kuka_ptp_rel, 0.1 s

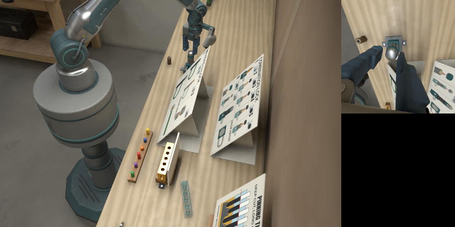R joints 10 45 94 0 41 153, 616 -105 140, 0 0 -100, 29 -96 0, 38. Torso joints 304. Base. Camera -266 -1049 1200, 39 51 -77, 78 -62 -1

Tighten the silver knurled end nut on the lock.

PTP_REL {A1 0.03, A2 -1.75, A3 0.54, A4 0.01, A5 1.21, A6 -0.04}
